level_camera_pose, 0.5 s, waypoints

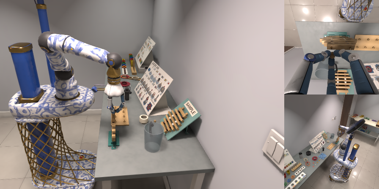R -111 491 790, 0 100 -1, 36 1 93, 10, tips 0 -11 146, 12 8 146, -12 6 146. Base. Camera 701, 2 45 89, 100 -5 0
R472623447500600499536501593010t500500500i500500500m500500500 B500500500

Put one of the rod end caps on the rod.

R471628447500600499536501593000t500508496i490494494m511495495
